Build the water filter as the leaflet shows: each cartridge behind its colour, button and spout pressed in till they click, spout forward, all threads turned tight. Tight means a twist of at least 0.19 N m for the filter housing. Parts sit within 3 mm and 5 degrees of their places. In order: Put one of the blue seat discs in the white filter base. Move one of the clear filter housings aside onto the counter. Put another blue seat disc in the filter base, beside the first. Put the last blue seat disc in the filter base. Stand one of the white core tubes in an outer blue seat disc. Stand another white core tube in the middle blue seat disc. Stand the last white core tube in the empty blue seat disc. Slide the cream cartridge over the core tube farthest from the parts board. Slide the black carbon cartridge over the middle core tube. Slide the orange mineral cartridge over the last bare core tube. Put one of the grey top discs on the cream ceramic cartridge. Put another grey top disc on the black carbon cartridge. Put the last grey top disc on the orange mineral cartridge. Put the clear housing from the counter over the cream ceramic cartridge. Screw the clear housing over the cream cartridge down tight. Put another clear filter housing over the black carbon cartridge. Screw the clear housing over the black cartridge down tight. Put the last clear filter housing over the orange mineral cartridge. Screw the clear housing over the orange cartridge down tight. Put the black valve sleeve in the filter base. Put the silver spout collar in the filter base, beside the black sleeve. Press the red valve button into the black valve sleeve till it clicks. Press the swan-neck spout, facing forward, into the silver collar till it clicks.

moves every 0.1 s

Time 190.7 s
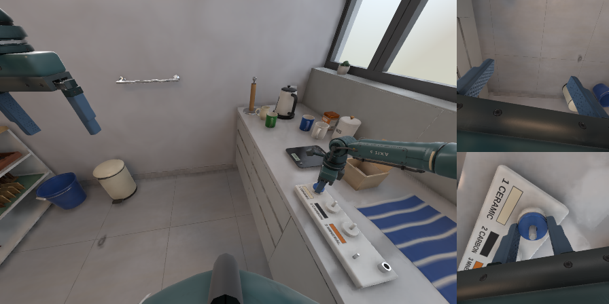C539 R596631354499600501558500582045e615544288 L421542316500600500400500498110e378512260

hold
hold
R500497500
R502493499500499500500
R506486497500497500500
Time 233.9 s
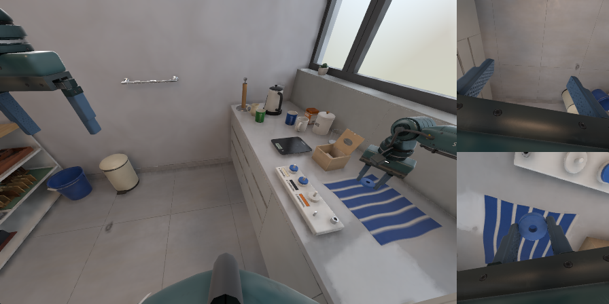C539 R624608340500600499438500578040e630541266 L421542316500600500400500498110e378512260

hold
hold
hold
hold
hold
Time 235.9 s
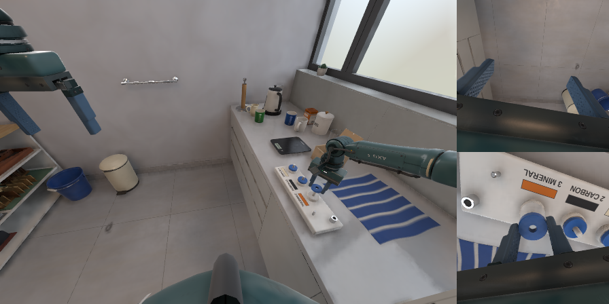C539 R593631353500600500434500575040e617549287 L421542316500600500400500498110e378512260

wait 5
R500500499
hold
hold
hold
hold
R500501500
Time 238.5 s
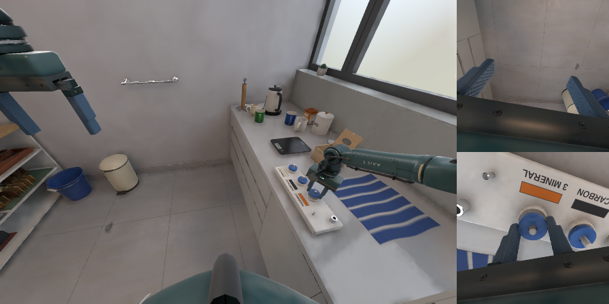C539 R594639352499600501434499575040e615552288 L421542316500600500400500498110e378512260

R500505500
R500506500
R500505500
R500504500
hold
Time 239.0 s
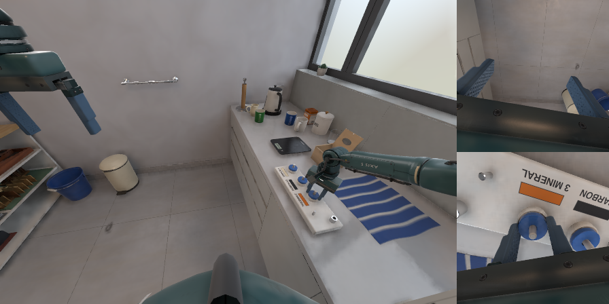C539 R594642352499600501434499575040e615553288 L421542316500600500400500498110e378512260

R500501500
hold
hold
R500501500500500500515
hold
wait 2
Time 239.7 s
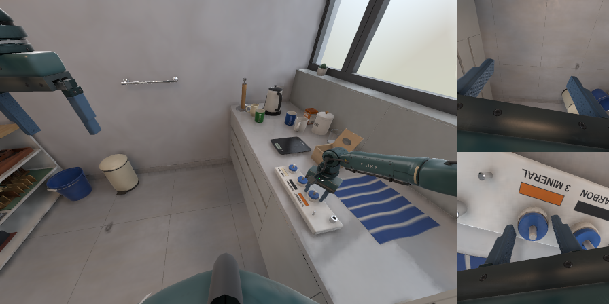C539 R594642352499600501434499575055e615553288 L421542316500600500400500498110e378512260

R500497500
R501492500
R505482499500501500500
R510471498500503500500
R518463497500505500483
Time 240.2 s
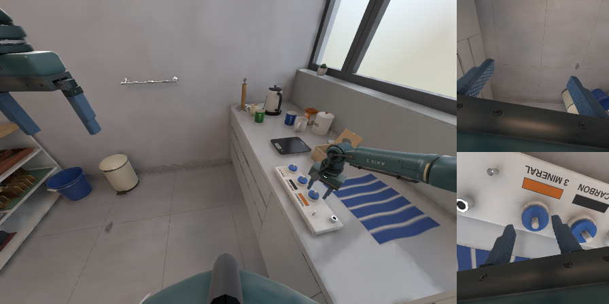C539 R596635352499600501436499576055e617550286 L421542316500600500400500498110e378512260

R526458496500506500500
R533457495499507500500
R536457494499508500500
R536461494499509500500
R533466494500508500500
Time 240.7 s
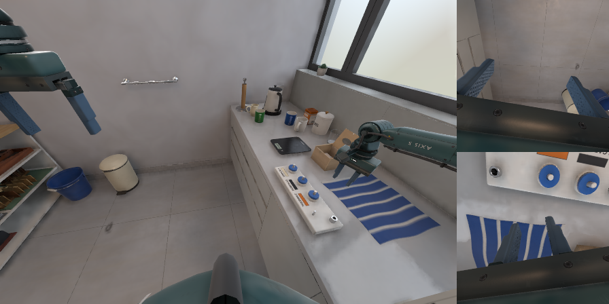C539 R612613349499600500446499584038e624542276 L421542316500600500400500498110e378512260

R525474496500506499500
R517482497500504499500
R509491499
R504497499499501500500
hold
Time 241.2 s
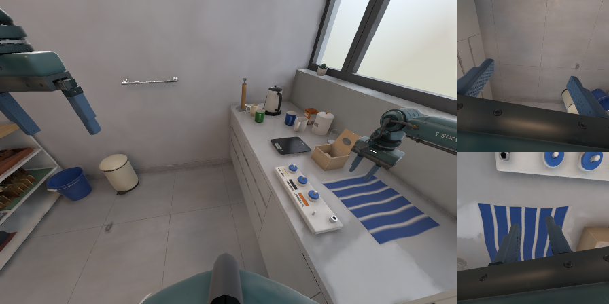C539 R620605348500600500452500588038e626540273 L421542316500600500400500498110e378512260

hold
B499500499
R500500500 B492498491
B480496475
B466494457
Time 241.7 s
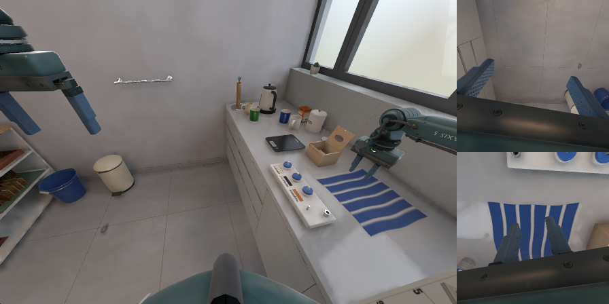C540 R620605347500600499452501588038e627540272 L421542316500600500400500498110e379512259

B455492443
B448491435
B445491432
B447491434
B454492442
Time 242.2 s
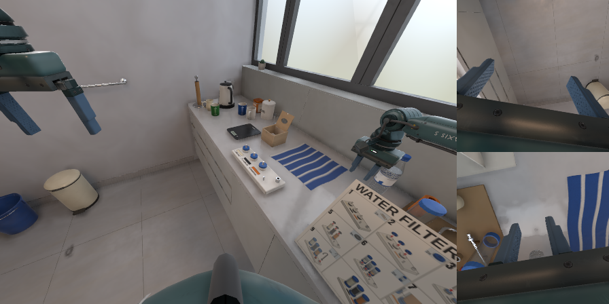C539 R620605348500600500452500588038e624540279 L421542316500600500400500498110e377512260

B465494455
B478496472
B491497488
B495495490
B491489481
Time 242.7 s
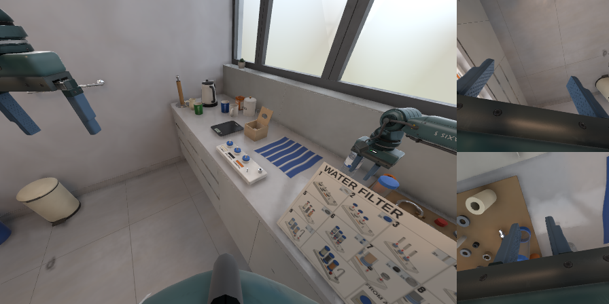C540 R620605348500600500452500588038e626540274 L421542316500600500400500498110e378512259

B482481467
B475474456
B469470448
B466468442
B466467441
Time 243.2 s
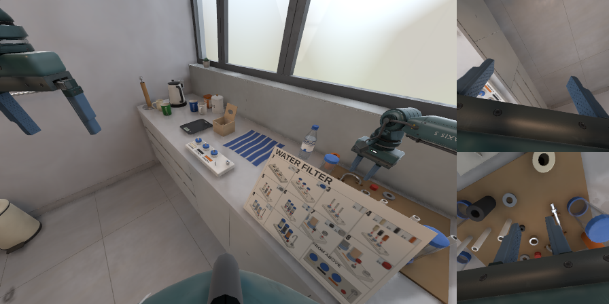C539 R620605348500600500452500588038e623540278 L421542316500600500400500499110e376512259

B468468444
B471471450
B476477458
B482483468
B490490481
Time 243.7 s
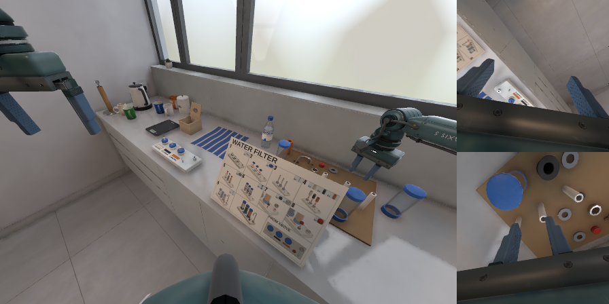C539 R620605348500600500452500588038e625540275 L420542316499600500400499498110e377512260

hold
hold
hold
hold
hold
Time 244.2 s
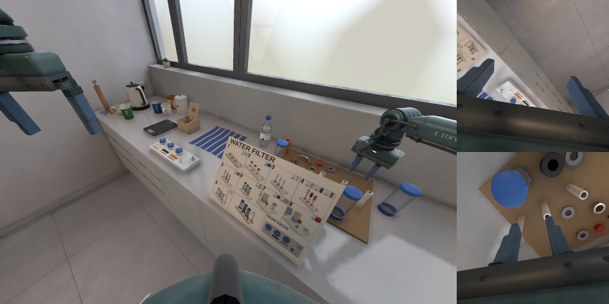C539 R620605348500600500452500588038e626540273 L421542316500600500400500498110e378512260

hold
hold
hold
hold
R506502499500501500500
R513505497500503500500
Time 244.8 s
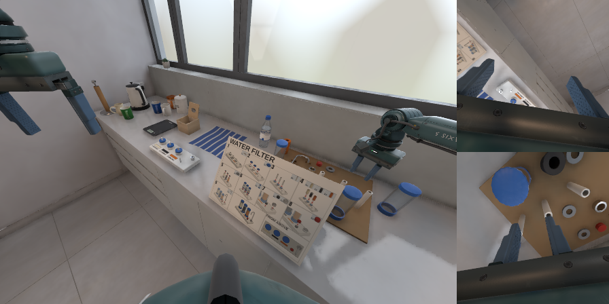C539 R622605347500600500453500588038e626541273 L421542316500600500400500498110e378512260

R524511495500505500500
R533517493500507500500
R536522493500508500500
R533523493500507500500
R522519496501505499500
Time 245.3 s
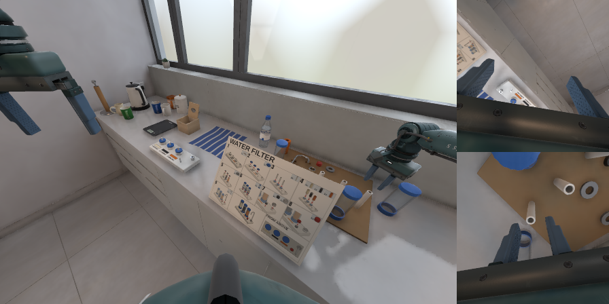C539 R637615344500600500464500593038e627544272 L421542316500600500400500498110e378512260

R512513498501503499500
R504506499
hold
hold
R500500500
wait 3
R499501501
hold
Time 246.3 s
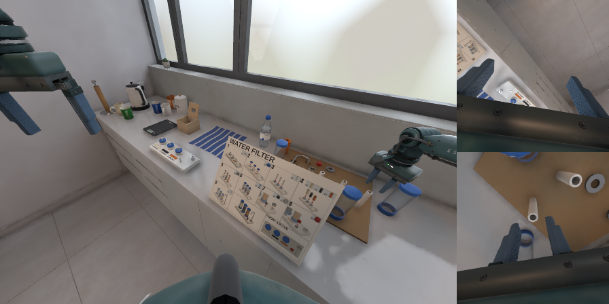C539 R639617344500600500465500594038e627545271 L421542316500600500400500498110e378512260

hold
hold
R501502500
R501506500
R501513500499500501500
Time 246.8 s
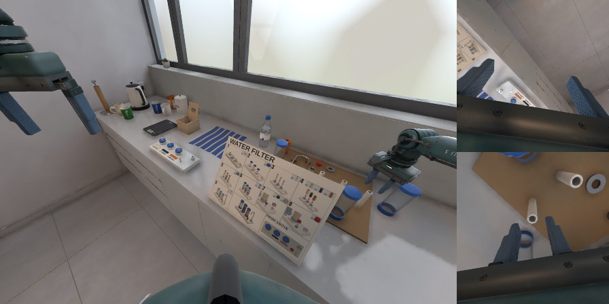C539 R639619344500600500465500594038e627546272 L421542316500600500400500498110e378512260

R501518499
R501523499
R500524500
R500521500
R500516500
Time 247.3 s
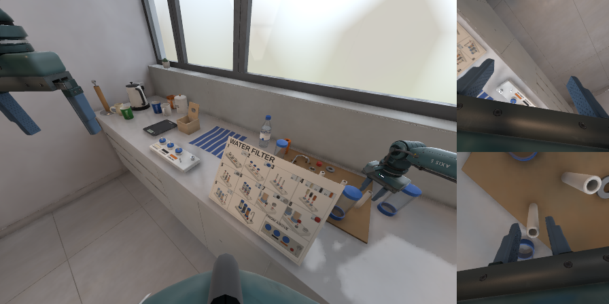C539 R640630344499600499465500594038e625550275 L421542316500600500400500498110e378512260

R500510500
R500505500
hold
R500501500
R500500500500500500470
R500500500
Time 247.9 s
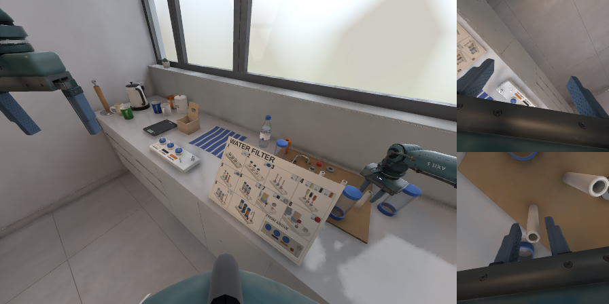C539 R640632344499600500465500594032e625551275 L421542316500600500400500498110e378512260

hold
hold
hold
hold
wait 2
R500495500
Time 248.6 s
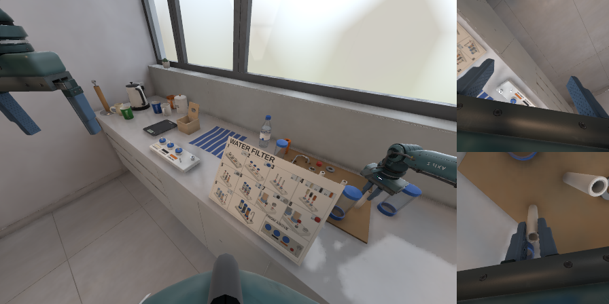C539 R640632344499600500465500594016e625551275 L421542316500600500400500498110e378512260

R499488500
R496476502500501500500
R492466504500502500500
R488457506500503500500e503482498
R484452508500503500500e501480499 Le500499500
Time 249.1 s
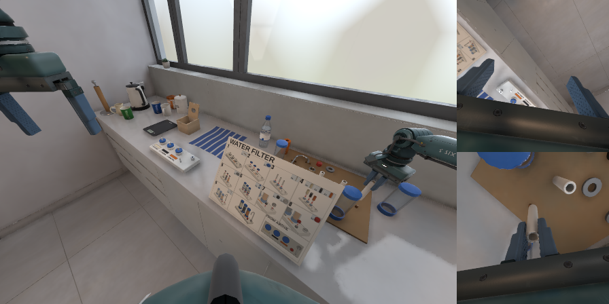C539 R636617346500600500468500595016e626546273 L421542316500600500400500499110e378512260

R480452510500504500500
R477455512500505500500
R471464515500506500500
R467474517500507500500
R466486517500507499500
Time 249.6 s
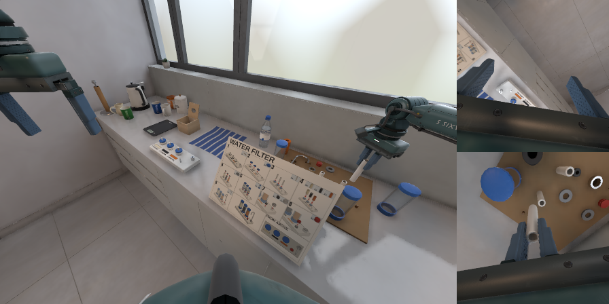C539 R622597353500600500478500598016e624539277 L421542316500600500400500498110e378512260

R468496516500507500500
R476502512500505500500
R485503508500503500500
R494502503
hold
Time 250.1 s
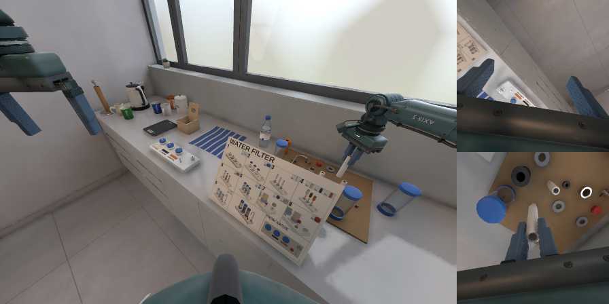C539 R613598357501600500484500599016e620538283 L421542316500600500400500499110e378512260

hold
R500500500
B501501501
B504504507
B510510518
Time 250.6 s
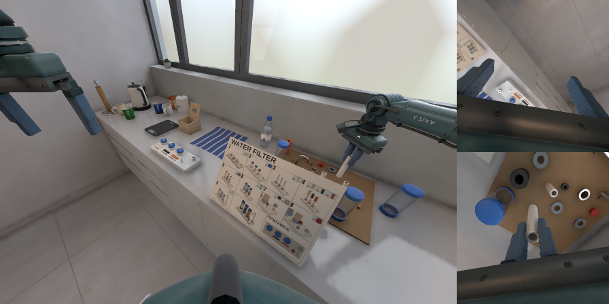C539 R613598357500600500484500599016e620538282 L420542316499600500400499498110e378512261

B517517531
B525524543
B530530552
B533535559
B535537564
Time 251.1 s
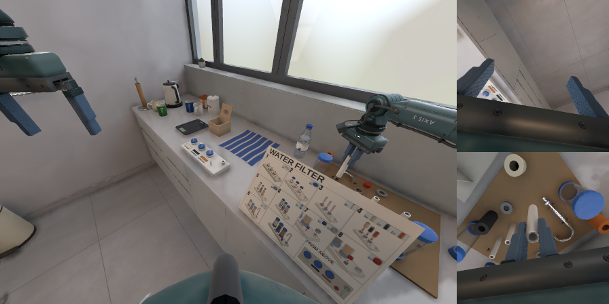C539 R613598357500600500484500599016e623538278 L420542316500600500400500498110e381512261

B536538566
B535536563
B532533558
B527529550
B522523541
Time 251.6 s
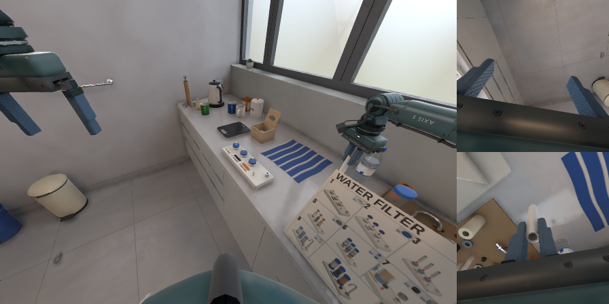C540 R613598357501600500484500599016e620538282 L421542316500600500400500499110e378512260

B516516529
B509508516
B506503509
B512501515
B525503530
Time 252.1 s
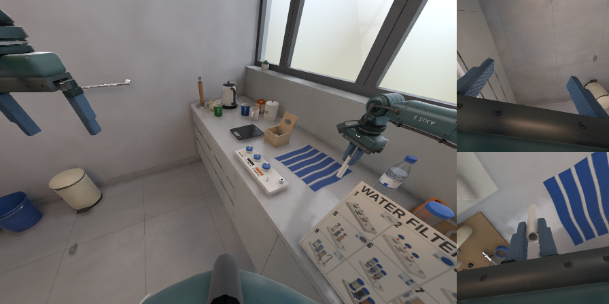C539 R613598358500600501484499599016e620539281 L420542316500600501400500499110e378512261

B538506547
B549509560
B556510569
B559511573
B558511573
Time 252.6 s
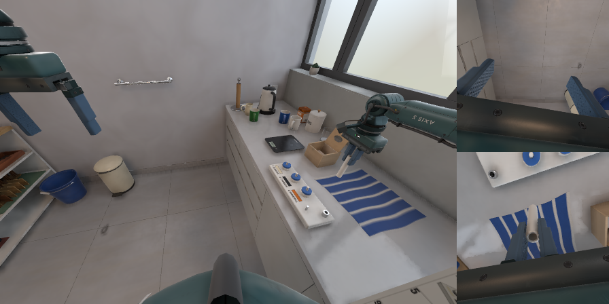C539 R613598357500600500484500599016e622538276 L420542316500600500400500498110e379512260

B555510568
B548508559
B538506548
B525504533
B512502516
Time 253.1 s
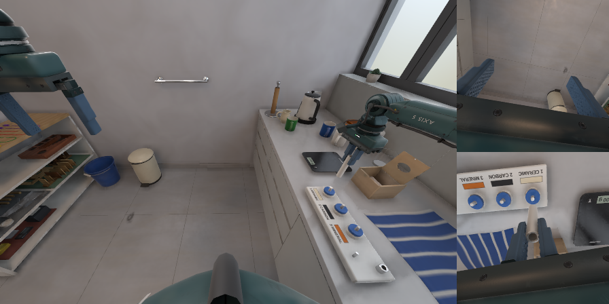C540 R613598357501600500484501599016e621538281 L421542316500600500400500499110e379512259

hold
hold
hold
hold
hold
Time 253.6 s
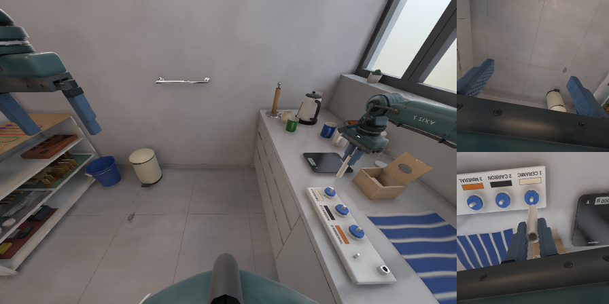C539 R613598357500600500484500599016e620538282 L421542316500600500400500498110e378512260

hold
hold
R500504500
R501509499
R502517499
R502523498
